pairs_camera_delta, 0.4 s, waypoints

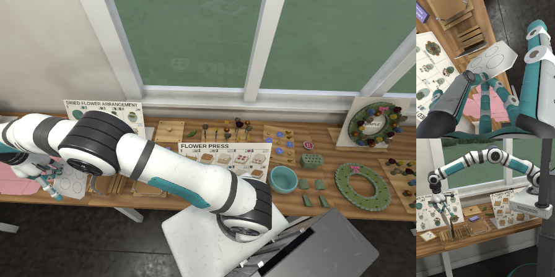R -571 131 688, 5 50 87, -98 20 -6, 0, tips 0 -6 145, 102 -33 138, 6 7 147, -6 7 148, -101 -33 139. Base. Camera 942, 0 -58 -82

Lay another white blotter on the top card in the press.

position x=+20 y=+7 z=-42 rotation rx=+16.9 ry=-3.6 rz=-19.3 grip=-1 thumb thumb_x=+0 thumb_y=+10 thumb_z=-6 index index_x=-11 index_y=+3 index_z=+6 middle middle_x=-10 middle_y=-12 middle_z=-9 ring ring_x=+10 ring_y=-13 ring_z=-10 little little_x=+1 little_y=+0 little_z=+1 | base forward=+0 left=+0 turn_left=+0.0
